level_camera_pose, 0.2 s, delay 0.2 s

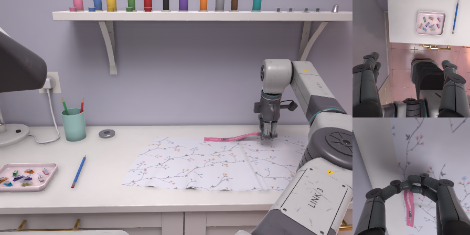R 297 409 827, 7 97 25, 2 24 -97, 0, tips 0 -7 128, 12 1 130, -12 4 130. L -497 177 463, 0 98 18, 100 0 2, 126, tips 0 75 145, 12 -74 147, -12 -74 147. Camera 433, 0 38 92, 100 0 0
R574602457507597525502524403000t500500500i500500500m500500500 L376544366500598518600500502126t500500500i500500500m500500500

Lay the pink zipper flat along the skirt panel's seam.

R580604444505599510465511407000t500502499i500499499m500499499
